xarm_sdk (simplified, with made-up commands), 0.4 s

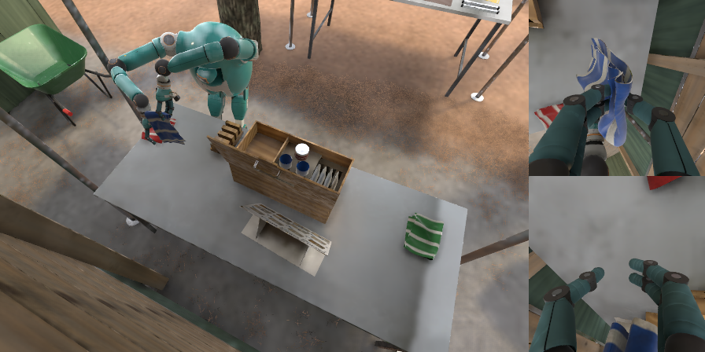R 573 -194 140, 35 18 -92, -87 43 -24, 34, tips 0 -26 145, 12 25 147, -12 25 146. L 576 -64 367, 45 -12 -89, 86 -20 46, 1, tips 0 12 146, 12 -7 147, -12 -7 146. Base. Camera 1354 647 1382, -47 -14 -87, -22 97 -3
right.set_servo_cartesian([573.1, -193.9, 139.7, -165.1, 17.8, -111.5])
right.set_gripper_position(231)
right.move_thumb(0.0, -26.4, 145.4)
right.move_index(11.5, 24.9, 146.6)
right.move_middle(-11.5, 24.9, 146.4)
left.set_servo_cartesian([576.5, -64.3, 366.7, 152.3, 0.7, 76.8])
left.set_gripper_position(8)
left.move_thumb(0.0, 11.6, 146.1)
left.move_index(11.5, -6.8, 146.9)
left.move_middle(-11.5, -6.5, 146.2)
base.move(0.0, 0.0, 0.0)

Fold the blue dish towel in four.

right.set_servo_cartesian([573.2, -195.3, 139.6, -165.1, 17.8, -111.5])
right.move_thumb(0.0, -27.1, 145.4)
right.move_index(11.5, 25.6, 146.7)
right.move_middle(-11.5, 25.0, 146.3)
left.set_servo_cartesian([576.1, -65.1, 366.9, 152.3, 0.6, 76.8])
left.set_gripper_position(0)
left.move_thumb(0.0, -6.2, 137.8)
left.move_index(11.5, 6.4, 140.6)
left.move_middle(-11.5, 4.6, 141.2)
base.move(-0.1, -0.1, 0.0)
